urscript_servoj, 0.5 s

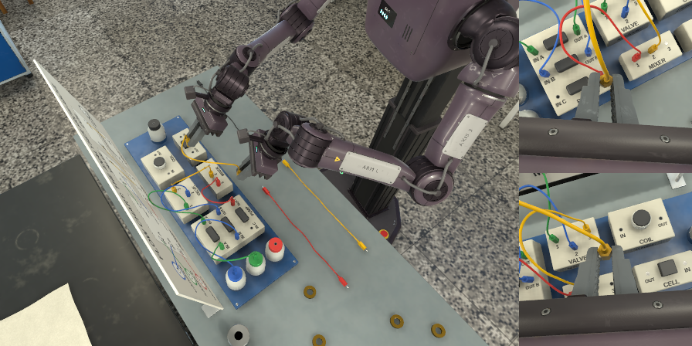R joints 29 15 -34 88 -18 -70 53, 649 -89 218, 63 0 -77, 0 -100 0, 12. L joints 29 20 -30 98 -66 -62 82, 567 69 220, 51 -19 -84, -34 -94 1, 11. Torso joints 919. Base. Camera 748 546 1046, -23 -47 -85, -91 42 1
servoj([0.5026, 0.2621, -0.5961, 1.5415, -0.3150, -1.2257, 0.9334]) # right
rq_move(226) # right
servoj([0.4984, 0.3562, -0.5241, 1.7131, -1.1601, -1.0901, 1.4276]) # left
rq_move(230) # left
set_torso([0.919])
set_base([0.000, 0.000, 0.0000])

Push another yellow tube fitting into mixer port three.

servoj([0.5035, 0.2618, -0.6007, 1.5444, -0.3125, -1.2293, 0.9348]) # right
rq_move(254) # right
servoj([0.4949, 0.3599, -0.5206, 1.7185, -1.1623, -1.0882, 1.4289]) # left
rq_move(254) # left
set_base([0.029, -0.122, 0.1466])
